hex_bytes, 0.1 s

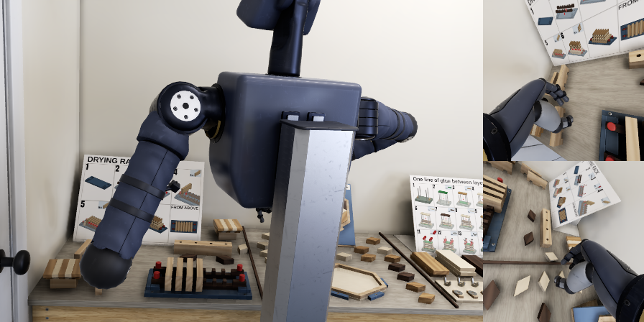R 133 499 1361, 0 100 0, -91 0 40, 15, tips 15 26 124, 15 68 126, 6 43 74, -10 40 66, -21 39 59. L -272 519 1154, 1 100 -1, 70 -2 -72, 29, tips 15 -24 124, 24 -69 126, 7 -69 125, -10 -41 66, -21 -39 59. Base. Camera 1491, 2 22 98, 100 -9 0

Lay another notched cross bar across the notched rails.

800800800800800800D848008008008008008008008008008008008008008008007937B0816804801678B15800800800800800800800800800800800800800800800800800800
